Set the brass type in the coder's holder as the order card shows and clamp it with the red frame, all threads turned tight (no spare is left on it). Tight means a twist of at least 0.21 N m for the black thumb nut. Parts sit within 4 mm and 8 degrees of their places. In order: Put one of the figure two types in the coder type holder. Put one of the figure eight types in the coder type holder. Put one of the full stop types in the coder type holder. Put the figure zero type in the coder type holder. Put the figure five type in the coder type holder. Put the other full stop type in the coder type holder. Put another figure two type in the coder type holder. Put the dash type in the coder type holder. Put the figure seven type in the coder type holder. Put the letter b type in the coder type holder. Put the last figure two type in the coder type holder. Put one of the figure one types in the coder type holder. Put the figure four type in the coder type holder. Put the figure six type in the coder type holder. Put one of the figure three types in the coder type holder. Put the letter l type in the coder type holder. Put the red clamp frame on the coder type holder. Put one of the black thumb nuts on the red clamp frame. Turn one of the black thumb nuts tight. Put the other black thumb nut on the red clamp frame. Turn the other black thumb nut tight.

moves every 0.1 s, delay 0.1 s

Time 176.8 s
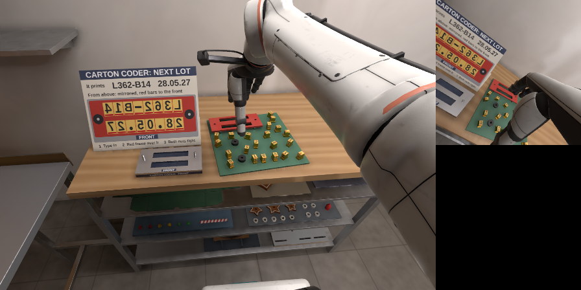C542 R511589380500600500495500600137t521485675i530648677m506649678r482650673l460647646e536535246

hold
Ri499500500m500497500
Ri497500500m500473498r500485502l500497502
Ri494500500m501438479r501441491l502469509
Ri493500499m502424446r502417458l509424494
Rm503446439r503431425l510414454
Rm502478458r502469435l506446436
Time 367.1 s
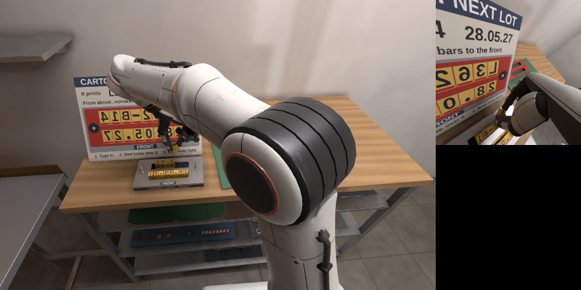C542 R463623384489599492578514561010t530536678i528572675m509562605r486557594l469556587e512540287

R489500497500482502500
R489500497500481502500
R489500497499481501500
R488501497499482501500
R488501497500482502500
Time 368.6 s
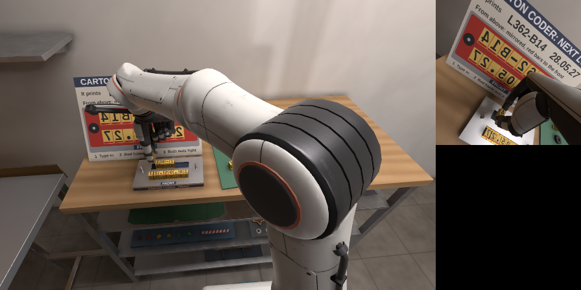C542 R443628380501598481493519598010t530536678i528572675m509562605r486557594l469556587e515538283

hold
hold
R500503500497495501500
R500509500495491502500
R500513500496494501500
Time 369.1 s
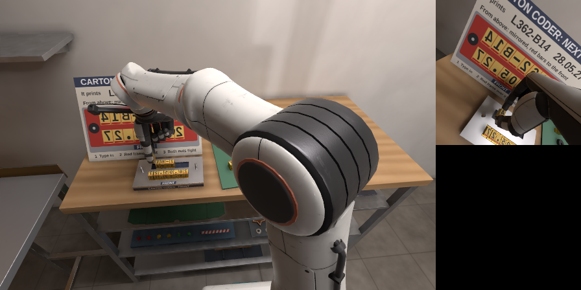C542 R442629380501597478487522597010t530536678i528572675m509562605r486557594l469556587e515538284

R501514499
R501513499500500501500
R501509499
R501504500
R501501501
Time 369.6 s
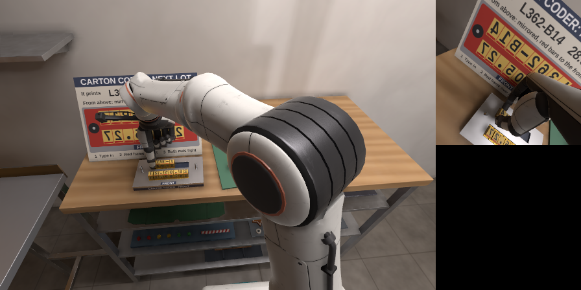C542 R442636380501597475484524596010t530536678i528572675m509562605r486557594l469556587e514539286

R501500501
R501499501
R501499500502500500500
R501500498505500500500
R501500497507500501500
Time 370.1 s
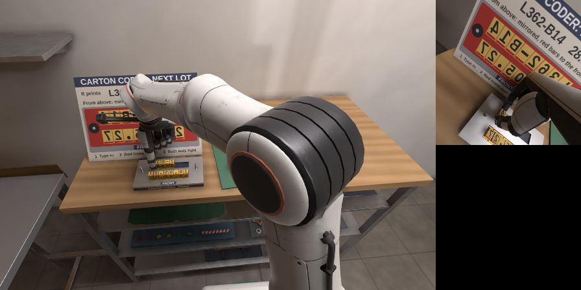C542 R442637380501598479484521596010t530536678i528571675m509562605r486557594l469556587e514539285

R501501496507500501500
R501499496506500500500
R501499497504500500500
hold
R501499498
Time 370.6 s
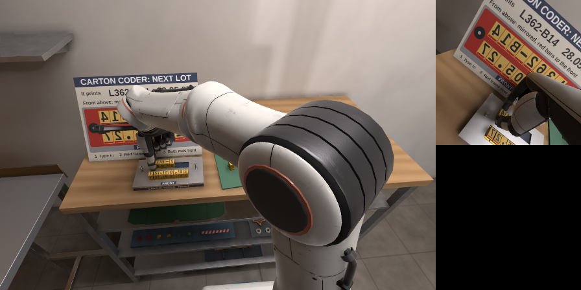C542 R442637379500599487483513598010t530536678i528572675m509562605r486557594l469556587e516537281

hold
hold
Rt501491500i500509503
Rt502485499i499510502
Rt503482498
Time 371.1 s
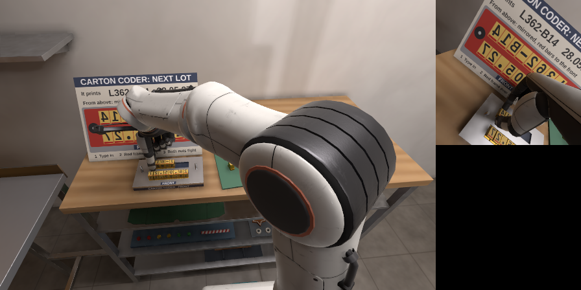C542 R442637379501599487483513598015t531533678i528575676m509562605r486557594l469556587e516537281

Rt500493499i500506501
Rt498501500i501500501
Rt496510501i501498500
Rt494512502
Rt494511502i500498500
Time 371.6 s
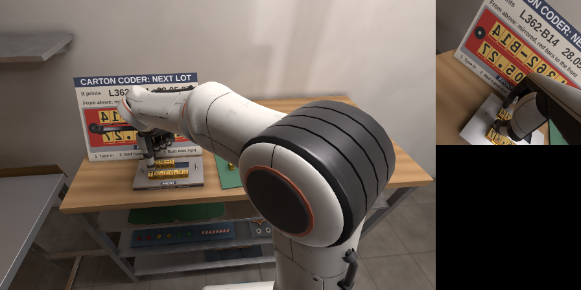C542 R442637379501599487484513598022t530528677i528580677m509562605r486557594l469556587e516537281

Rt499505500
Rt503500499i501500501
Rt505496498
Rt505494498
R501497500t501497499
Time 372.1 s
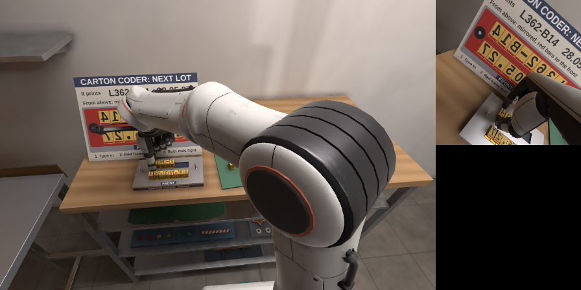C542 R442637379501599487483513598017t530533677i529580678m509562605r486557594l469556587e516537281

R501488500
R504479500501499500500t498502501
R515475498501493500500i500501500
R528478498501487500500t499502500
R536484499501484501500
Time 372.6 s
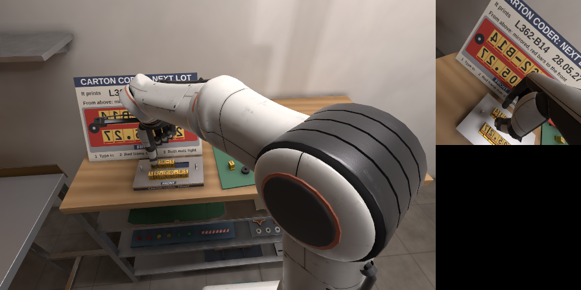C542 R448628379502599489474511596018t530532677i529580678m509562605r486557594l469556587e522535276

R538491500501482501500
R536495502501482500500
R535497504501481500500
R533498505500481500500
R531498505500482500500
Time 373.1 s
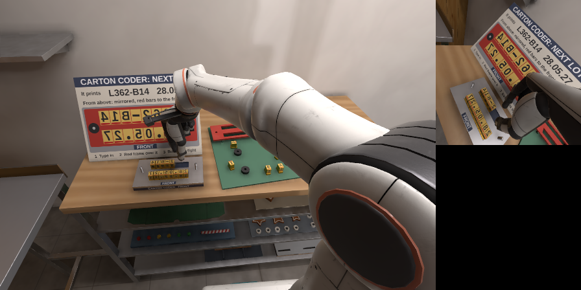C542 R466625380504600492445509583017t529533677i529581678m509562605r486557594l469556587e529534270

R529499506500482501500
R528499507501482501500
R528500510501481500500
R526500510500481500500
R526501512500481500500
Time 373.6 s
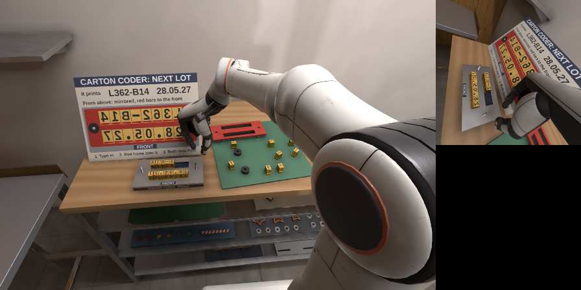C542 R482625385505600496417507556017t529533677i529581678m509562605r486557594l469556587e530535276

R527501514500481501500
R527503516500482501500
R526504517500482500500
R526504519500482500500
R527505521500481501500
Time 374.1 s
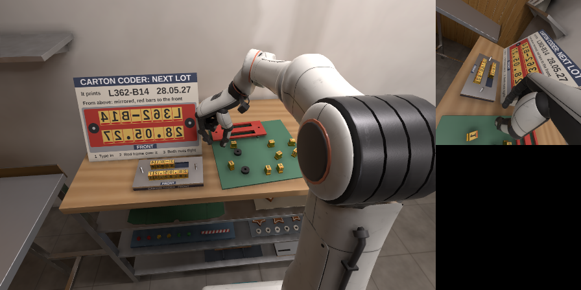C543 R497626394505600499403505523017t529533677i529581678m509562605r486557594l469556587e531539292

R527507523500482501500
R526507524500483500500
R521506521500486500500
R515505515499490500500
R508502507
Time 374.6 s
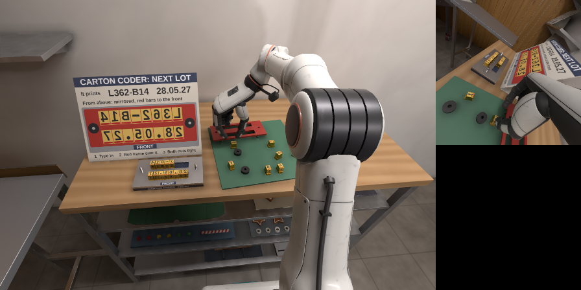C543 R508629405503600500400503496017t529533677i529581678m509562605r486557594l469556587e534547308

R503500502500499499500
hold
hold
hold
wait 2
R499499499
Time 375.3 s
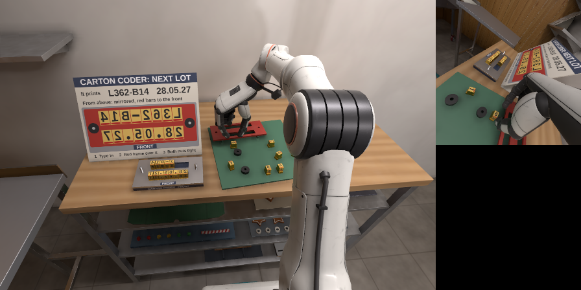C543 R509630407504600500400504493017t529533677i529581678m509562605r486557594l469556587e535549312

hold
hold
hold
R501504496
R502509494
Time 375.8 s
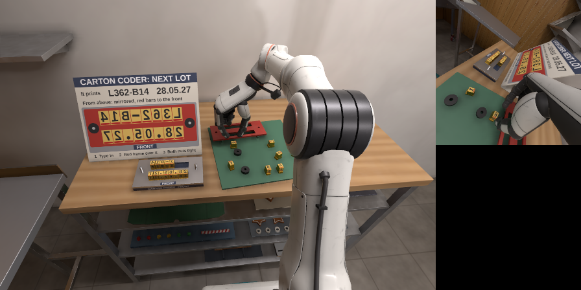C543 R509630407504600500400504493017t529533677i529581678m509562605r486557594l469556587e535549312

R502513496
R501515498
R500514499
R499511499
R499505499
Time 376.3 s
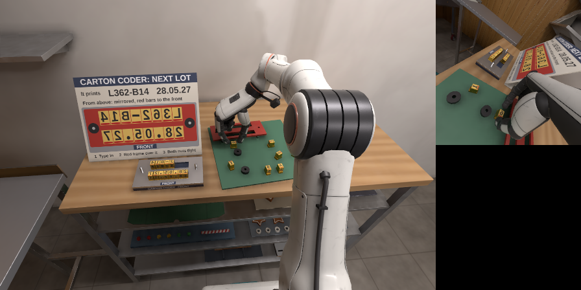C543 R509638405504600500400504493017t529533677i529581678m509562605r486557594l469556587e535549313

hold
R500499499
hold
Rt499506500i500490496
hold
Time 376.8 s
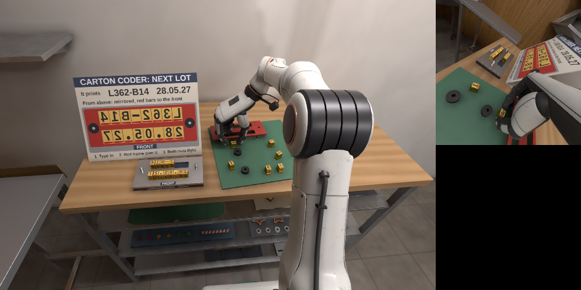C543 R509639405504600500400504493017t529533677i529580678m509562605r486557594l469556587e535549313

Rt499506500i500492497
Rt500507500i500494498
Rt500509500i499491497
Rt500510499i499490497
Rt500511498i499489496
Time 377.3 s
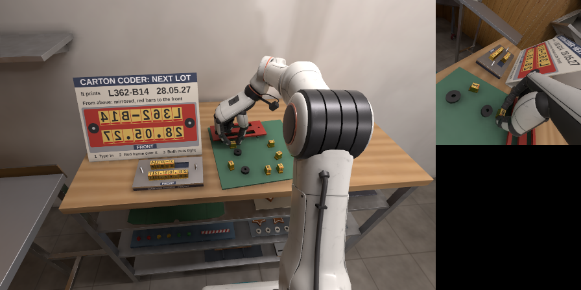C543 R509639405504600500400504493010t528537678i529574676m509562605r486557594l469556587e535549313

Rt502510497i500487494
Rt503509497
hold
hold
hold
